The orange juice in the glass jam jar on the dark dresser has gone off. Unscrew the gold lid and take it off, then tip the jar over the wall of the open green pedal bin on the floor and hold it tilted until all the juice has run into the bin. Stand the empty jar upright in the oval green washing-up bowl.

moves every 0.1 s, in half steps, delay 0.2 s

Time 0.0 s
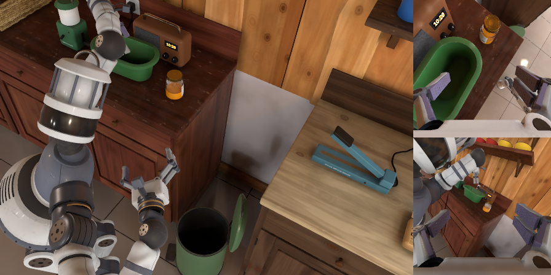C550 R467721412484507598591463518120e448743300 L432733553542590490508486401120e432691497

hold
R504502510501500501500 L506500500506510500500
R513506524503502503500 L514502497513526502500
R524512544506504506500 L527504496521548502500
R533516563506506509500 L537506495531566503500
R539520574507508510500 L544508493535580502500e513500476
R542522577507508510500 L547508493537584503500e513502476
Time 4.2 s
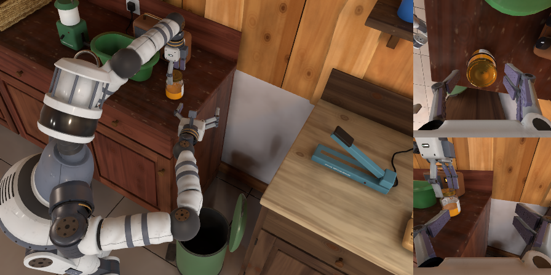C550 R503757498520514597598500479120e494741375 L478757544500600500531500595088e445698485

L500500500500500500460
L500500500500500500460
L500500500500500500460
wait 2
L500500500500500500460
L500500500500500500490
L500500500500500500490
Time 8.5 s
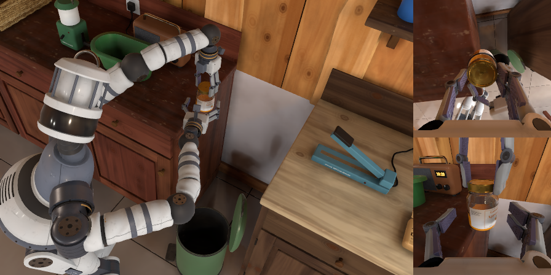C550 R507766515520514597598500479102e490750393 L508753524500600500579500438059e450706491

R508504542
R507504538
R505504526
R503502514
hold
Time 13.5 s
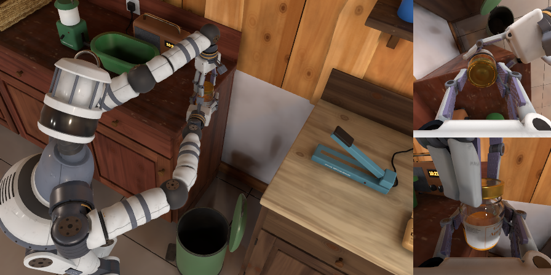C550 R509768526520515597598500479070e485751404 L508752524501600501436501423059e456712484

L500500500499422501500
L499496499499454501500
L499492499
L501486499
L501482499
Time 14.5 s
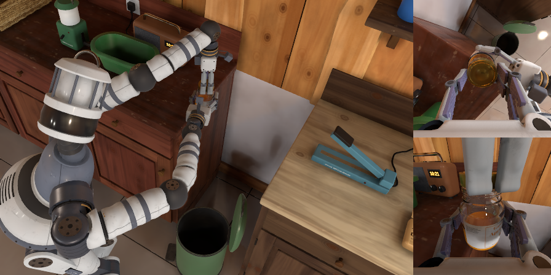C550 R509768526520514597598500480070e485751404 L508750524500600500506500400059e456713487

R500498497 L499492501
R503500492 L497486506500510500500
R506502483500502500500 L494484511500524500500
R512508466500506500500 L490486521500544500500
R517514449500510500500 L484492530500562500500
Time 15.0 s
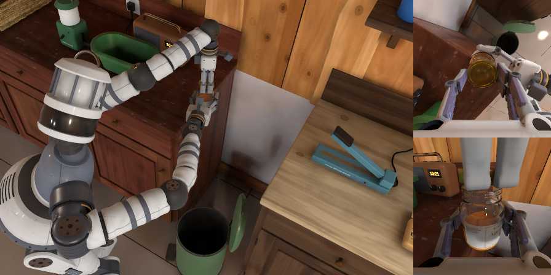C550 R509768526520514597598500479070e485751404 L508748524500600500504500400059e455713488

R520524432499512501500 L480498534500574500500
R523536421497514500500 L480504537501582499500
R523550413497516500500e520532424 L480510537501584499500
R523562413496518501500e513540428 L478516538500584500500e500502506
R521574415494520503500e506548432 L477522539500584500500e501504507
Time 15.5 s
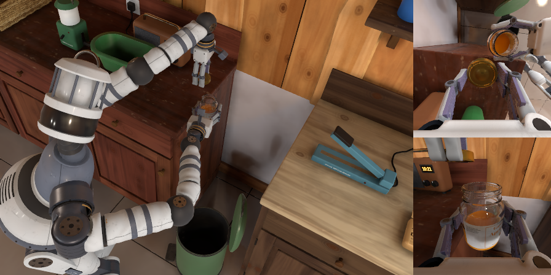C550 R513773512529515595596500471070e491756391 L504747531500600500454500411059e453712493

R518582421493520501500e499556442 L478530541500586500500
R516588425493520501500e493560448 L478538541503588500500
R513590431493520501500e488560453 L480546539503586500500
R510594434494520503500e482562459 L481558532503576500500
R509598435494520503500 L484568530500564500500
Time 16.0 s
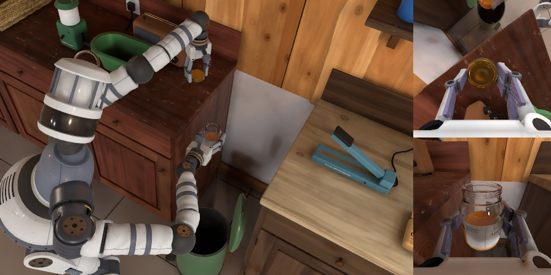C550 R518790492544520588590499456070e492768375 L499753541500600499406500465059e453712495

R509602438494520503500 L487574521500550500500
R506602443494518503500 L493574515501536501500
R505600445494518503500 L494566508503522500500
R503598446494518503500 L496558504
R503600449494518503500 L499544501500504500500
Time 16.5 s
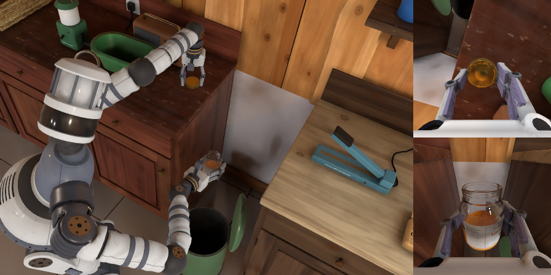C550 R520814477557525579581498442070e486783366 L496769548500600499401500514059e455715494

R503602452494516503500 L500530500
R502606453493516504500 L500518500
R500604455494516506500 L500512500500500500525
R498604458496516504500
R496602459496516504500 L500504500
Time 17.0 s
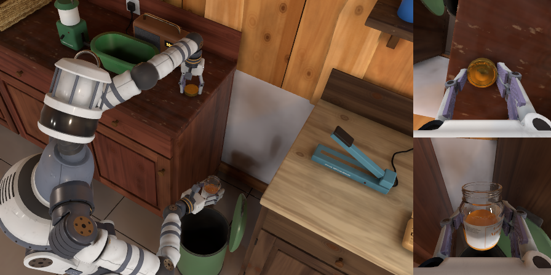C550 R521837466566529570573497432070e477796363 L495779548500600500402500519059e456717493

R496602462496516504500 L500502500
R497600463496514504500
R497586469496512504500
R496568476496510504500 L500496500
R496546484 L500484500
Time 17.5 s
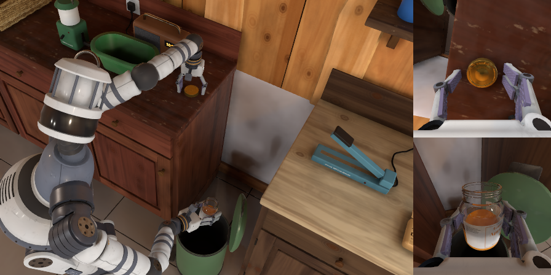C550 R521862456574533559563497423070e467806367 L495780548500600500402500520084e457718493

R497530489499504501500 L500470500
R500514494 L500458500
L497454500
R500500500 L499468501
hold
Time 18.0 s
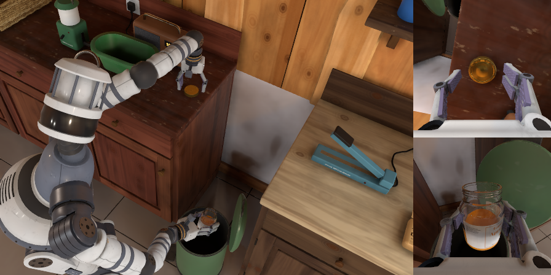C550 R520876451576535554559497419070e462809373 L495775548500600500402500519084e456716494

hold
hold
hold
R500500500494498497500 L504494496500516497500
R500502500490496493500 L507488493499536493500
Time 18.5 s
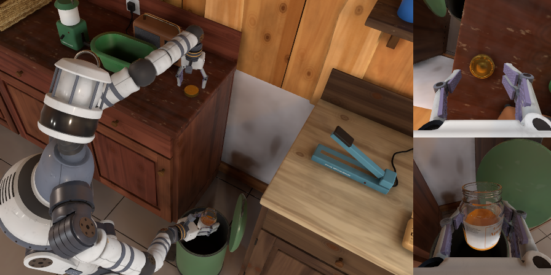C550 R520876451576535554559497419070e462809373 L495771548500600500402500520084e455715495

R500506500480490486500 L507484490499560493500
R500512500470486479500 L504486493499576493500e491486503
R500516500461482474500 L504490493500586494500e494490503
R499518501456480470500 L504494493500588494500
R500520500452478468500 L504496493500590494500
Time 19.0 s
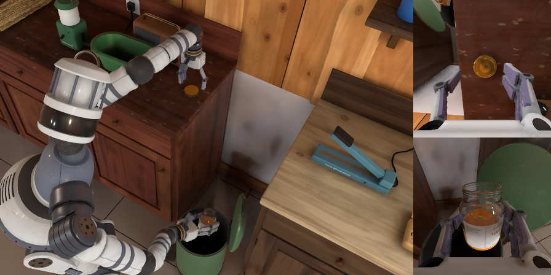C550 R520878451576535554562482424070e462809374 L496769547504600498415504552084e453712494

R500518500452478466500 L503496494500590494500
R500518500452478466500 L503496494500590494500
R500518500454478467500 L503496492500590494500
R500518500455480471500 L501496493501588493500
R500516500458482471500 L501494493501588493500e493494507
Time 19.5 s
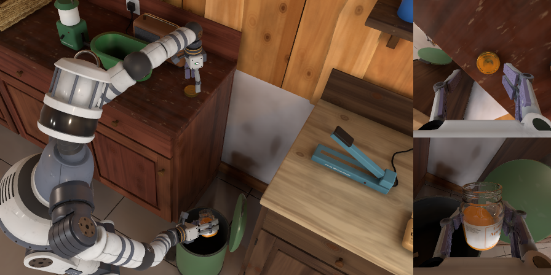C550 R520882451576535554563439452070e460809381 L497768545506600494475507597084e451709497

R497510500465484476500 L501496493501588493500
R499506499469486480500 L503496492501590493500
R501504499473490484500 L501496490501588490500
R500502500476490484500 L501494490501588490500
R499502501477490486500e500502497 L500494492501588490500
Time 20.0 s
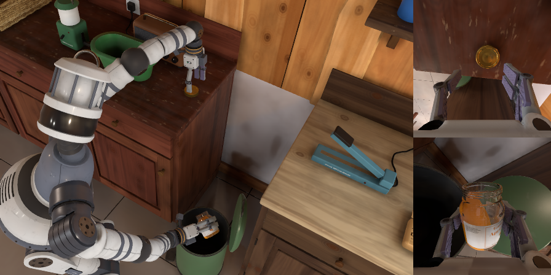C550 R520885451576536554550415485070e458809386 L498767544506599491548505587084e448708500

R499502501479490487500 L501496490500588489500
R500500500479490487500 L500494489499588487500
R501498499479490484500 L502492487500588486500e491494508
R501500499479490484500 L502492487500588486500
R500502500480490486500 L502492484499588484500
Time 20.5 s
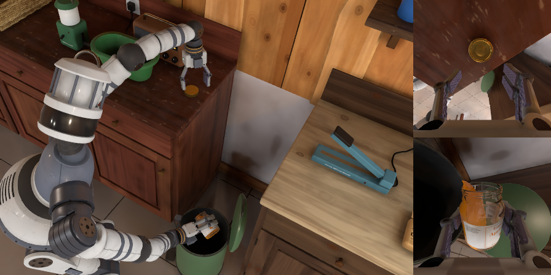C550 R520886451576537554540409507070e458809386 L498766541507599486595498530084e445706503

R500500500479490487500 L502490484499588482500
R499500501479490487500 L500488483497586480500
R500500500479490487500 L500486483497580480500
R500500500482490487500 L497488483496570482500e473492527
R500500500482492487500 L499490482496564482500e451498553
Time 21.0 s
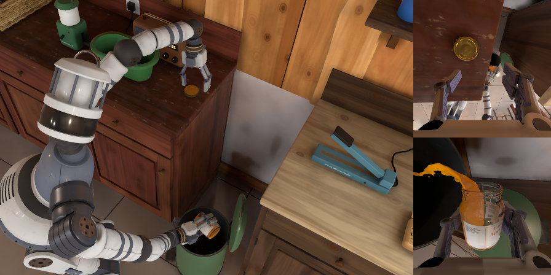C550 R520886451576537553527407526070e458809386 L499763537508598480589484458084e442704506

R500500500480490489500 L499488482496558482500e441512577
R499502501479490487500 L500484483497552480500e441526583
R503500500479490487500 L500480480496548479500e448540579
R500500500477490486500 L499480479496544479500e460550570
R500500500476488484500 L499480479495540477500e467560563
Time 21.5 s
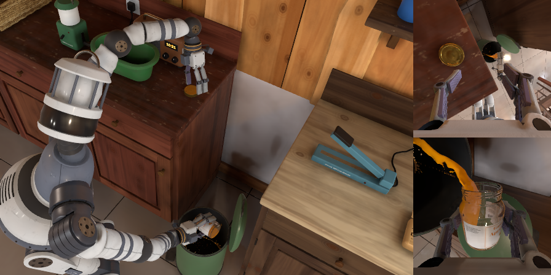C550 R520886451575538553514411543070e458809386 L499761533510596472551471419084e432705519

R500502500475486483500 L499476476495536474500e471562556
R500502500472486480500 L497474472493534473500e473566549
R500502500469484480500 L492460460493528465500e454556548
R500500500468484479500 L485440442491520450500e425542549
R500500500468484479500 L472422429491506442500e394530546
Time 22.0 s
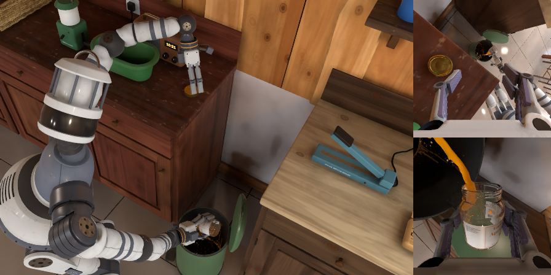C550 R520887451575539553497422562070e459808387 L498756527518592464515462409084e423719534

R499502499468484479500 L461418423495490441500e388538540
R500502500468484479500 L450422426508486439500e395542530
R500502500469484480500 L440432436530494439500e414542520
R500502500470484481500 L441448451544506448500e445530509
R500502500473486484500 L454466467548516464500
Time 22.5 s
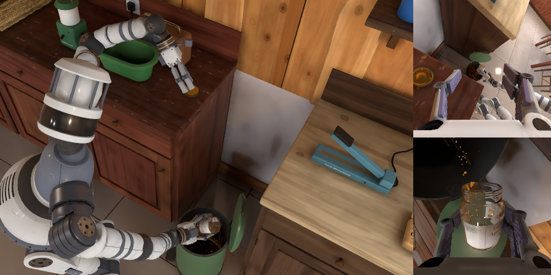C550 R520887451575540553474444579070e459808388 L491739512556574464495460408084e400729545

R500502500479490487500 L469482480541518479500
R500500500487494493500 L482492487530514490500
R500498500493496496500 L490496493516508496500
hold
hold
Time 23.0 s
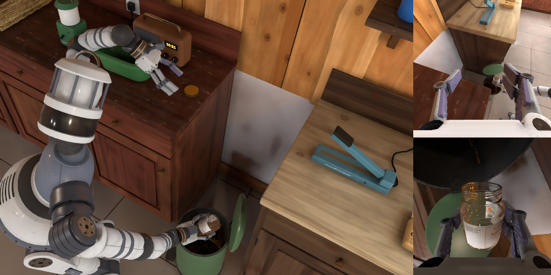C550 R520888451575541553460465584070e459808388 L480731505575564483480498402084e391733546

hold
R500500500
hold
hold
hold
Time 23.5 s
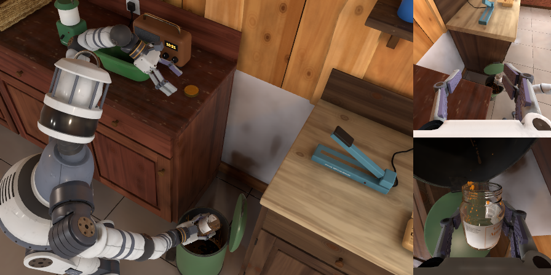C550 R520888451574541553459466585070e460808387 L480731504575564483478500402084e391733546

hold
hold
hold
hold
hold
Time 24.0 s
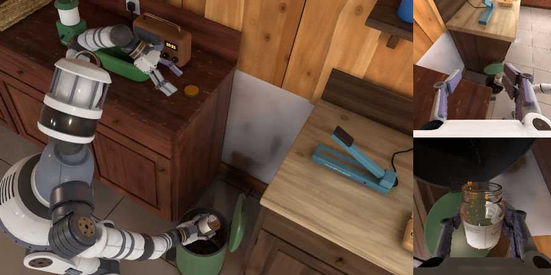C550 R520888451574541553459466585070e460808387 L480731504575564483478500402084e392733546

hold
hold
hold
hold
hold
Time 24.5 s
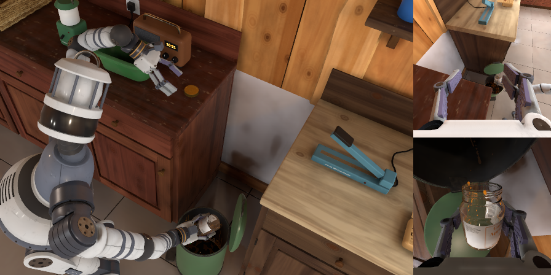C550 R520888451574541553459466585070e460808387 L480731504575564483478500402084e392733546

hold
hold
hold
R500498500507504504500
R500498500515508510500
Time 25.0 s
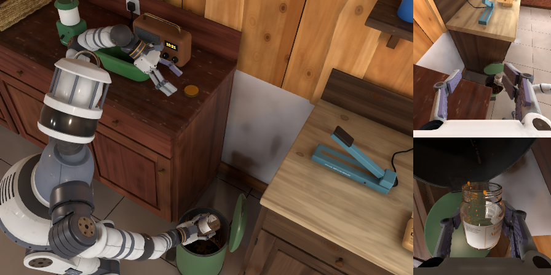C550 R520888451574541553459466585070e460808387 L480731504575564483478500402084e392733546

R500496500528516520500
R500494500538522527500
R500492500551528534500
R500490500559532540500
R500490500563532544500
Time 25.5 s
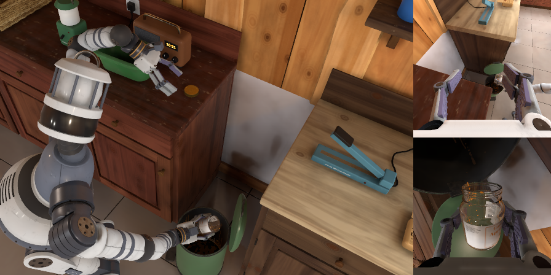C550 R520887451575541552472448581070e461807386 L480731504575564483478500402084e392733546

R500490500563532544500
R501492499562534543500e500504480
R500490500562534543500e497506480
R501482501560532544500
R503470506559528546500
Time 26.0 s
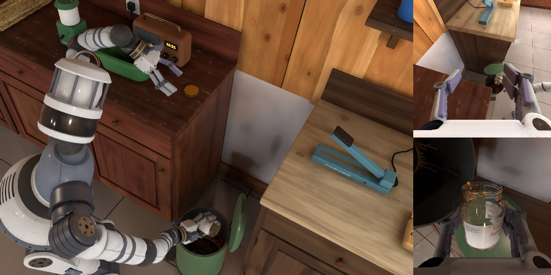C550 R520885451574541553517412545070e462808382 L480731504575564483478500402084e391733546

R504450513555520547500
R505426523553512549500
R507404530549506547500
R505390537545502546500
R500386540538498541500
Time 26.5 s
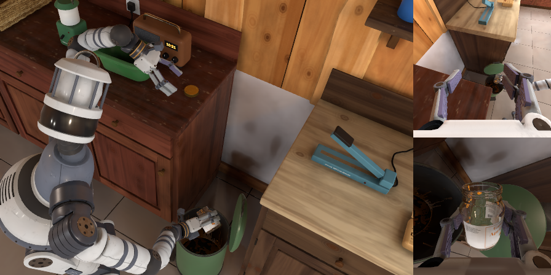C550 R521876453569544557557418494070e468805372 L480731504575564483478500402084e391733546

R495388541532496538500
R493392544529496538500
R491390545528496537500
R488392545525496534500
R490396544524494533500
